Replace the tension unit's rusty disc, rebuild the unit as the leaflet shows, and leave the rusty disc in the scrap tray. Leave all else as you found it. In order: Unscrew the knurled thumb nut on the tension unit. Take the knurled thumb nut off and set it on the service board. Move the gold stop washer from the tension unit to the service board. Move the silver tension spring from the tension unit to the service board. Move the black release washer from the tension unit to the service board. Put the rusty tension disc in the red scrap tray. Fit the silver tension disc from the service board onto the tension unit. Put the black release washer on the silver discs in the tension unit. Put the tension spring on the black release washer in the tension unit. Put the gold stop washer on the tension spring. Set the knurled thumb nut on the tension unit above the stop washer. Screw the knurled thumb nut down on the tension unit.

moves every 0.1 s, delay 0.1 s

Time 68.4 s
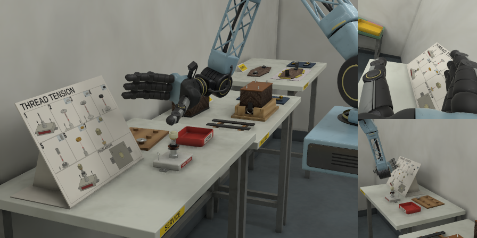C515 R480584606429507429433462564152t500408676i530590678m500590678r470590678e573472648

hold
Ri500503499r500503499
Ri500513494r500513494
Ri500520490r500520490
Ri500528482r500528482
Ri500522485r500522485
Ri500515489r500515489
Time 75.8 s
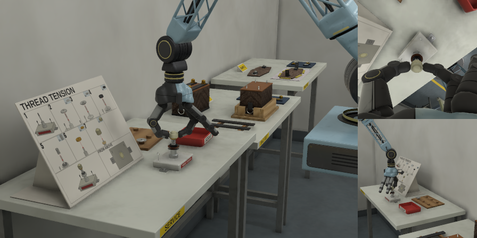C515 R497621641500600500596500528027t500472658i530625657m500522660r470625657e552461594

R500500500500482500500t500510495i500493506m500483491r500493506
R500499500500467500500i500492506r500492506
R500499500500454500500t500510496i500492506m500483492r500492506
R500499500500446500500i500492506r500492506
R500499500500445500500i500492505r500492505
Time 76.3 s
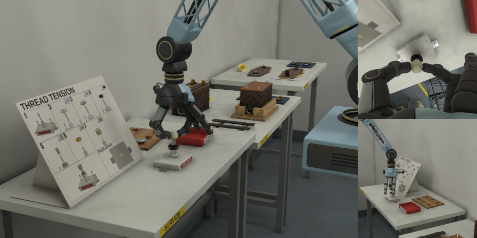C515 R497621641500600500576500565022t500474657i530616664m500520659r470616664e554460599

R500500500500445500500i500492505r500492505
R500500500500445500500i500492505r500492505
R500500500500445499500i500492505r500492505
R500500500500445499500i500492505r500492505
R500500500500445500500
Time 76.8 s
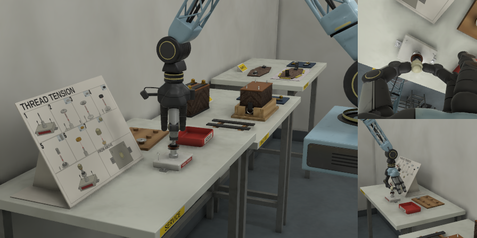C515 R496621641500600500488500599022t500475657i530604672m500520659r470604672e559459609

R500500500499445500500e513502525
R500500500499445500500
R500500500500445499500
R501500500500445500500
R501501500499445499500
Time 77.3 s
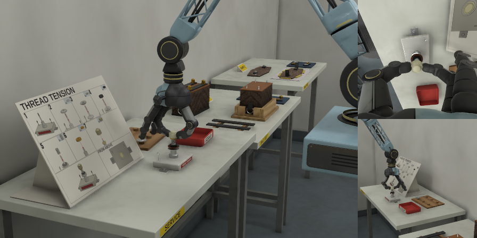C515 R496621641500600500411500546022t500475657i530598675m500520659r470598676e565460620

R501501500499446499500e513506527
R502501500500446499500
R502501500500445500500
R502501500499445499500
R502501500499446499500
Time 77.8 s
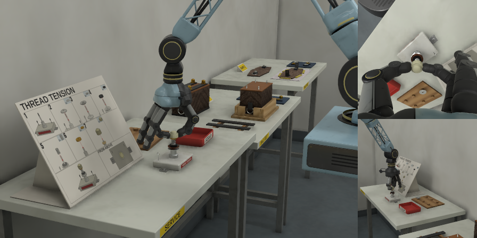C515 R496620640500600500417500444022t500475657i530598676m500520659r470598676e571464634

R502501500499447499500
R503501501500448499500e513511527
R502502501500448499500
R503502501499448500500
R503502501499448500500
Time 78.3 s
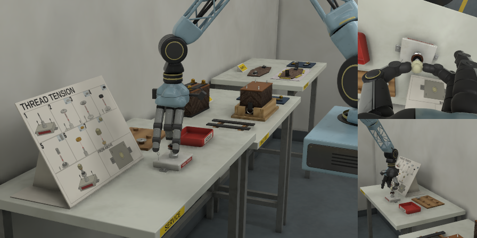C515 R496620640500600500497500400022t500475657i530598676m500520659r470598676e577469647

R503502501499449499500
R502502501500449499500
R502502502500455499500
R503502502500465500500
R502502501499478500500e506510514
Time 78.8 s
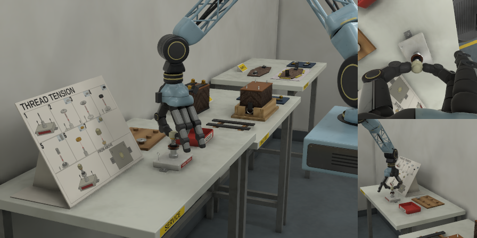C515 R496620640500600500569500428022t500475657i530598676m500520659r470598676e582475656

hold
hold
R502502501500501500500
hold
Rt500507497i500500499m500487494r500501499
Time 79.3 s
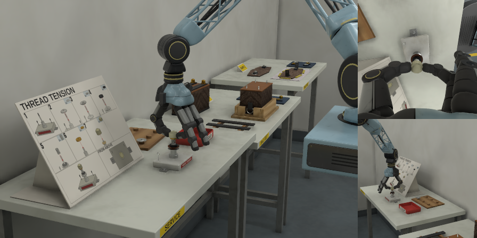C515 R496620640500600500582500443022t500475657i530598676m500520659r470598676e583477660

R502501501t500502499i500500499m500495498r500500499
R501500501t500499500i500501500m500500501r500500501
R500500500i500501500m500501500r500500501
R500500500500503500500r500499501
R500500500500510500500t500499499m500500499
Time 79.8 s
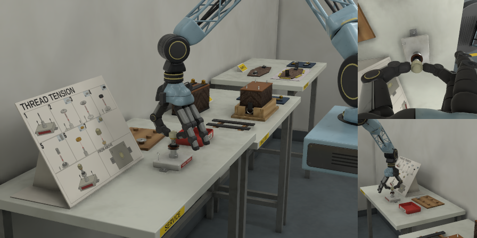C515 R496620640500600500582500443025t500473657i530599675m500522660r470600675e583477659

R500500500500518500500t500497500m500502500r500498500
R500500499500531500500t500494501i500509495m500506500r500511494
R500500499500543500500t500494501i500515491m500507500r500519488
R500499499501550500500t500498501i500520487m500505500r500527482
R499499500501552500500t500501500i500517488m500502500r500521485e489486477
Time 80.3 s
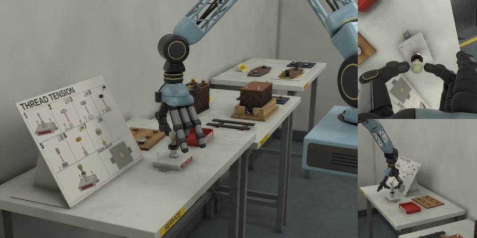C515 R496620640500600500552500415035t500469658i530605672m500527660r470600675e580473654

R499499500500552501500
R500500501500552501500i500506495m500499500r500509493
R500500500500552500500i500505496r500506495
R499499499500553500500r500505496
R499500500500553500500r500505496
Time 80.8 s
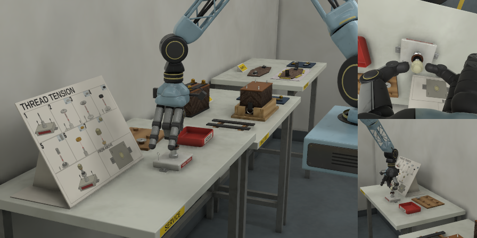C515 R496620640500600500463500407035t500470658i530622659m500528660r470617664e575466642

R500499501501554500500r500505496
R500500500501554500500r500505495
R500500500501555501500
R501500501500555501500r500504496
R500500501500555500500
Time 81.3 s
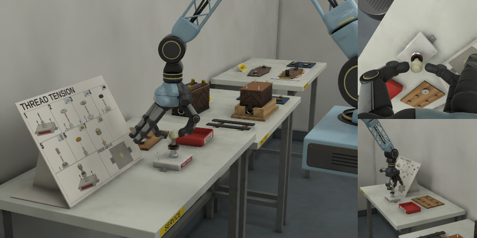C515 R496620640500600500401500487035t500470658i530623659m500528660r470621661e568461626

R500499501500554500500
R500500500501554500500e491497480
R501500500501555500500r500505496
R501500500500555500500
R500500500500555501500r500503497
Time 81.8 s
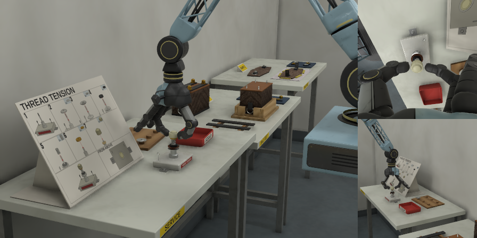C515 R496620641500600500426500568035t500470658i530623659m500528660r470622659e564460618

R500500500501555501500
R501500500501555500500
R501500499500554500500
R501500500500554500500
R500500500500555500500
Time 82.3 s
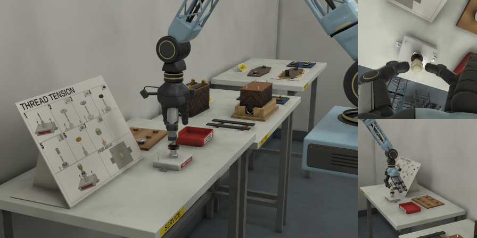C515 R496620641500600500524500597035t500470658i530623659m500528660r470625657e557459605

R500500499501555500500
R500500499501555500500
R500500499500548500500
R500500500500537500500
R500500500500522500500
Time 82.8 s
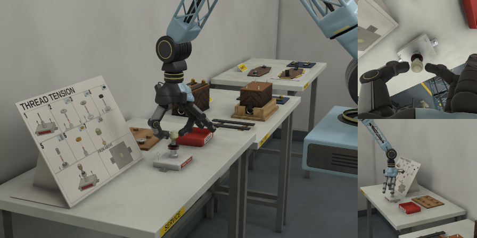C515 R497620641500600500589500545035t500470658i530623659m500528660r470625657e552460596

R501500500501510500500
hold
hold
hold
R500500499499499500500t500503500m500497500
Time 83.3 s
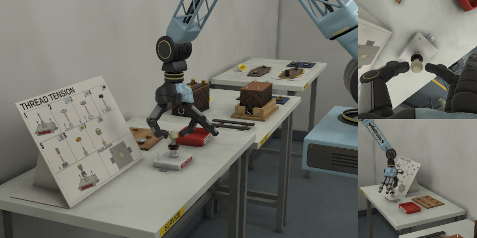C515 R497621641500600501597500525035t500470658i530623659m500528660r470625657e551461593

Rt500505500m500495500
R500500500500499500500
Rt500504500m500495500
R500500500500499500500t500498500m500495500
R500500500500498500500t500499499m500498499r500499501
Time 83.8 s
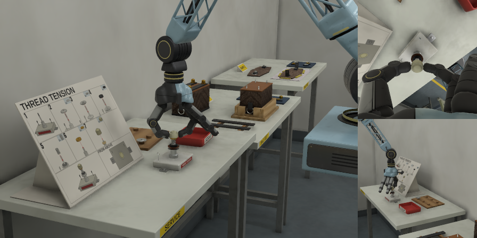C515 R497621641500600500596500527026t500473658i530623659m500523660r470625657e551461593

R500500501500491500500t500502498i500499500m500495497r500495504
R499500500500482500500t500506497i500495504m500491495r500493506
R499500501500467500500i500492506m500489495r500493506
R500499501500454500500t500507498i500493505m500489495r500492506e511497521
R499499501500446500500i500495503r500492506
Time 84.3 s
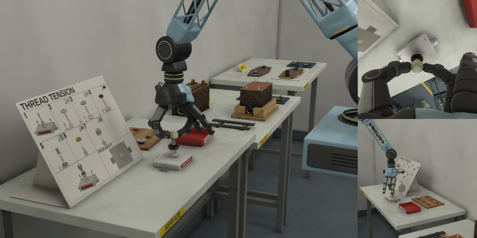C515 R497621641500600500576500565023t500475657i530610668m500521659r470617663e554460598

R499499501500445500500i500499501m500489496r500492506
R499499501500445500500i500501499r500492505
R499499500500445499500r500492505
R499499500500445499500m500488495r500492505
R499500500499445499500i500503498r500492505
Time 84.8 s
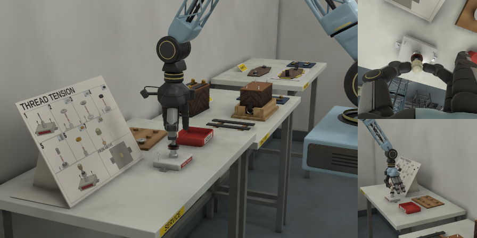C515 R496620641500600501488499599023t500475657i530603673m500521660r470605671e559459609

R499500500499445500500r500492504e513501526
R499500500499445500500
R499499499500445500500
R499499499500445499500r500497501
R499499499500445499500
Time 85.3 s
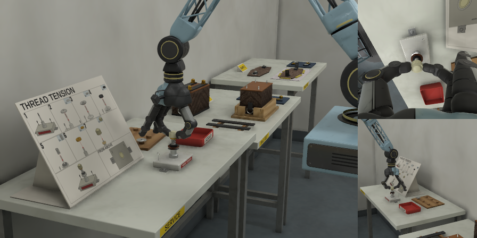C515 R496620641500600501411499546023t500475657i530604673m500521660r470597675e565460620

R499500499499445499500
R500500498499445499500e512506526
R500500498500445499500
R500499499500445500500
R501500498499445499500
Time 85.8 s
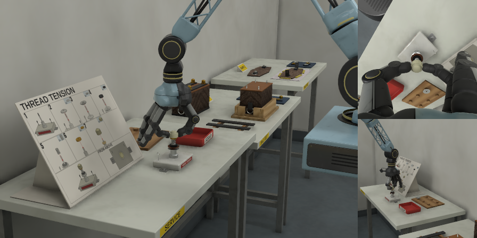C515 R496620640500600500412500452023t500474658i530604673m500520660r470595676e570463632

R501500499499446499500
R501500499500447499500e513510525
R501500499500448500500
R501500499499448500500
R502500499499448499500
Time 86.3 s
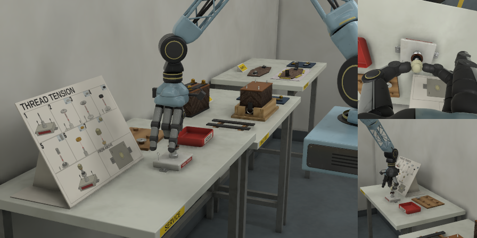C515 R496620640500600500478500402023t500474658i530604673m500520660r470595676e575467642

R501500500500448499500
R501500500500449500500
R501500500500449500500
R501500501499455500500e511516524
R501500501499465499500
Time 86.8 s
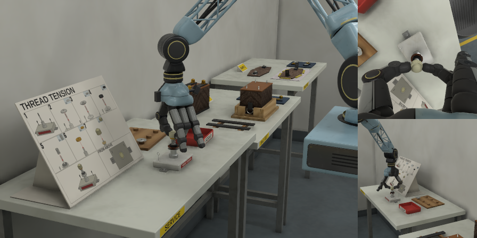C515 R496619640500600500564500423023t500474658i530604673m500520660r470595676e581473654

R501500501500478500500
R500500500500490500500
hold
Rt500506497m500492496r500499500
Rt500504499i500503498m500495498r500499501
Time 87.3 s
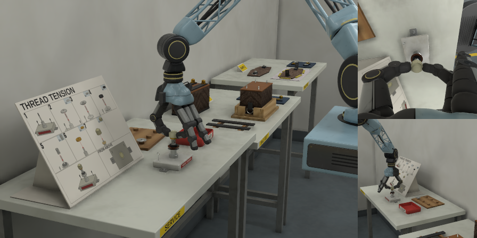C515 R496619640500600500582500443023t500474657i530604673m500520660r470595676e583477659

Rt500503499m500496498
Rt500501499i500501499m500498499r500501500
Rt500499500i500501500m500499500
R501500500500501500500m500499500
R500500500500502500500t500499500i500502499m500500499
R500500500500509500500t500499500m500501500
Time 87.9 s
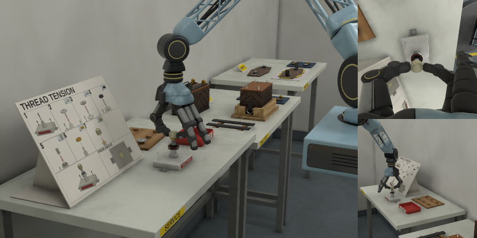C515 R496619640500600500582500442026t500473658i530604673m500522660r470595676e583477659

R500500500500517500500t500497500i500501500m500503500r500502499
R500500500501531501500t500494501i500507495m500507500r500511494
R499500499501543501500i500509494m500507500r500517491e491487481
R499499499501550500500t500497500i500515489m500504500r500520488
R500499500500552500500t500501500m500501500r500516489
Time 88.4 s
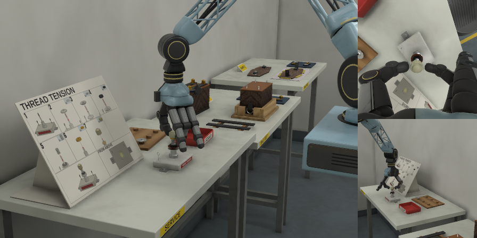C515 R496620640500600500536500407038t500468658i530612668m500529660r470611668e580472652

R499499500500552501500i500507494m500499500r500510492
R500499500500552501500i500505495r500508493
R500500500500552500500t500501500i500506495
R500500501500552500500r500504497
R499500500501552500500i500504497
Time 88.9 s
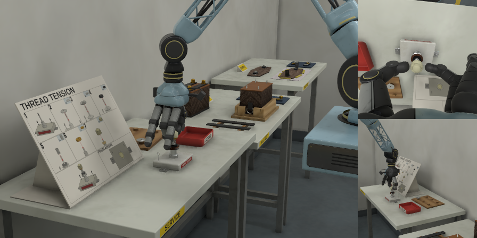C515 R496620640500600499447499415036t500469658i530624658m500528660r470623658e574465639

R499499500501552500500r500501499
R500500500500553500500
R500500501500554501500
R500500501501554501500
R500499500501554500500e490495479
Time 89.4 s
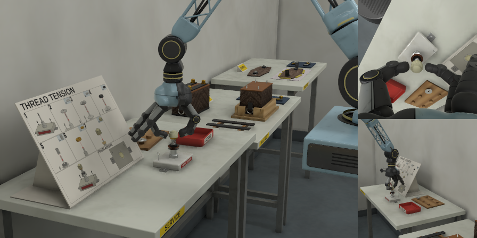C515 R496620640500600500400500494035t500469658i530625657m500528660r470624657e568461627

R500499500500555500500
R501500501500555500500
R501500500500555500500
R500500499501555500500
R501500501501555501500
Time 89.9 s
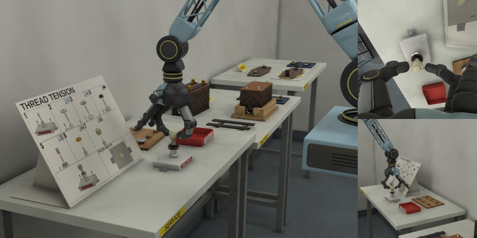C515 R496620641500600500439500580035t500469658i530625657m500528660r470624657e563460616

R501500500501554501500
R501500500500554500500
R500500500500555500500
R500500500500555500500
R500500499501555500500
